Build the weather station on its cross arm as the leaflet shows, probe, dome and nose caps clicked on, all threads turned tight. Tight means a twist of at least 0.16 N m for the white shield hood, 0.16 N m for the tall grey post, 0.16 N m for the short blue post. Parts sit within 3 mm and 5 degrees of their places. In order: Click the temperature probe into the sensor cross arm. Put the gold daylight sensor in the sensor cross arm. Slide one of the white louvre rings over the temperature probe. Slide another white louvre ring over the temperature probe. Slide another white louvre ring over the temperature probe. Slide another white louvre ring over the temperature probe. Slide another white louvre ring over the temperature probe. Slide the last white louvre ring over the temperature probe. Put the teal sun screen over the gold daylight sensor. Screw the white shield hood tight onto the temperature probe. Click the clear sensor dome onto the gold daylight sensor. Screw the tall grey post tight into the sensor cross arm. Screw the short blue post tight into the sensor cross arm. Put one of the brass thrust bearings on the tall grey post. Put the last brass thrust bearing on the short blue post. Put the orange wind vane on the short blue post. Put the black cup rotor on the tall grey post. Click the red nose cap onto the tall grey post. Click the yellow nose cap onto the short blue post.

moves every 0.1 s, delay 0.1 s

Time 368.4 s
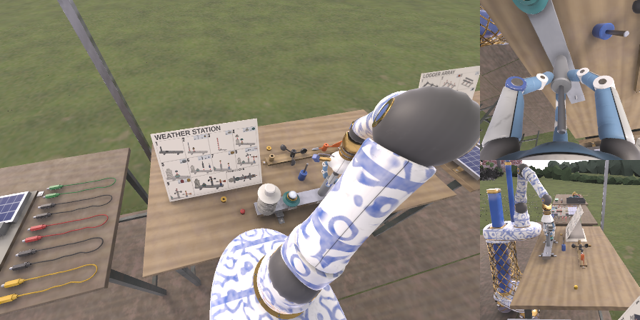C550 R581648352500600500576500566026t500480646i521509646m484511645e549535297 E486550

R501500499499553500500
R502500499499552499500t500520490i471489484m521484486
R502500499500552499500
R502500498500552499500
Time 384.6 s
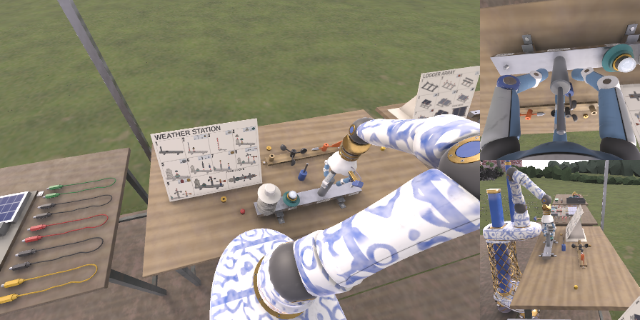C550 R581648352500600500401500516044t500470647i525515647m474515647e572544283 E486550

R500500499501448499500e519513490
R500500500501448499500
R500500500501448500500
R500500500500449500500
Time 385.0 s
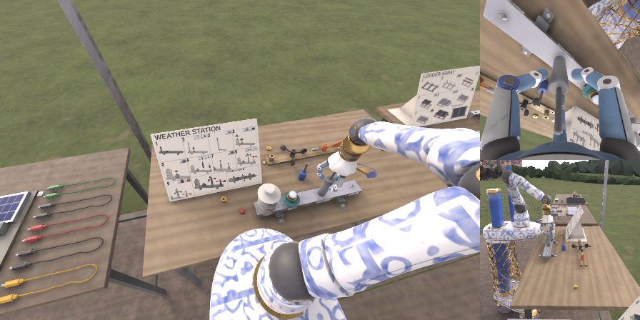C550 R581648352500600500420500441044t500470647i525515647m474515647e581550279 E486550

R500500500500449499500
R500500500501448499500e519519492
R500500500501450500500
R500500500500459500500
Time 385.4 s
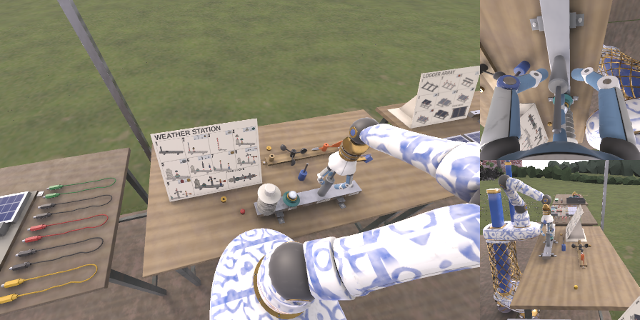C550 R581648352500600500484500401044t500470647i525515647m474515647e589557276 E486550

R499500500500470500500e515519495
R499500500500484500500
hold
Re503503499
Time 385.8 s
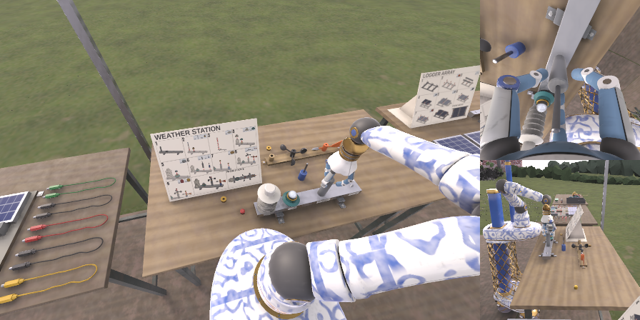C550 R581648352500600500512500401044t500470647i525515647m474515647e592562275 E486550

hold
hold
Rt500503500i497498500m502499500
R500500500500501500500t500505500i495497500m504498500
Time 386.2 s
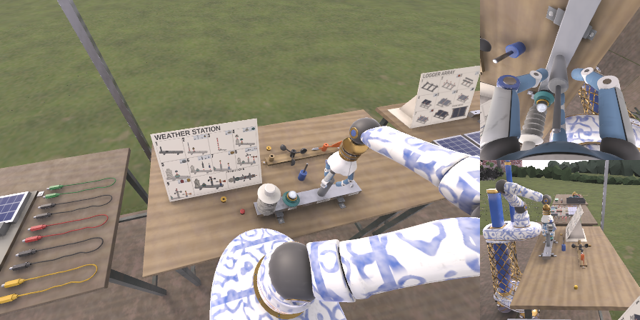C550 R581648352500600500512500401043t500471647i525515647m474515647e593563275 E486550

Rt500505500m504498500
R500499500500502500500t500505500i495497500m504498500
Rt500505500i495497500m504498500
R500500500500501500500t500500499i495497500m504498500
